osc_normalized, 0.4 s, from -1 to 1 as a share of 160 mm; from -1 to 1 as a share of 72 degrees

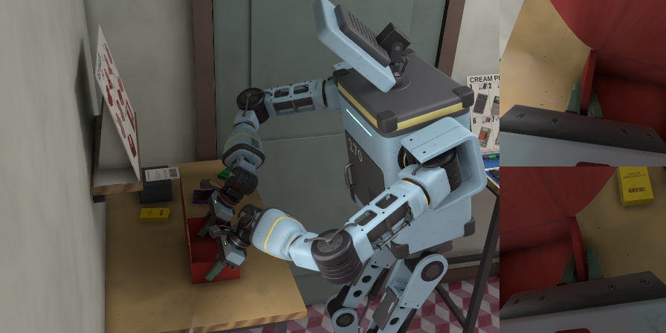R 542 -133 27, 61 -6 -79, -6 -100 3, 17. L 555 77 27, 61 -3 -80, -6 -100 -1, 9. Base. Camera 753 1320 1089, -21 -84 -50, -97 24 0

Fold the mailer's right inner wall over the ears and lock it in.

[0.000, 0.000, 0.000, 0.000, 0.000, 0.000, 0.35, 0.000, 0.000, 0.000, 0.000, 0.000, 0.000, 0.89, 0.000, 0.000, 0.000]
